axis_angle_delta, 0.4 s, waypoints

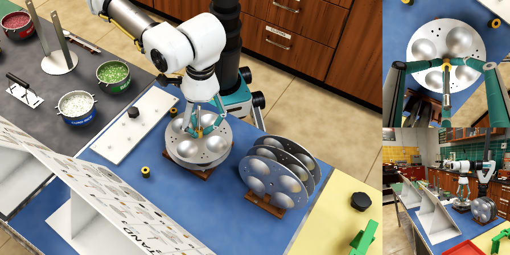R 643 -300 88, 0 0 -100, -63 77 0, 15, tips 0 -14 199, 12 7 200, -12 7 199. Base. Camera 1222 -485 879, -59 17 -79, 28 96 0

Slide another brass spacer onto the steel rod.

position: 0.0 -0.1 -0.2; gripper: 1.8; thumb: 0.0 -0.2 0.0; index: 0.1 0.1 0.0; middle: -0.1 0.0 0.0
base: 0.0 0.0 0.0
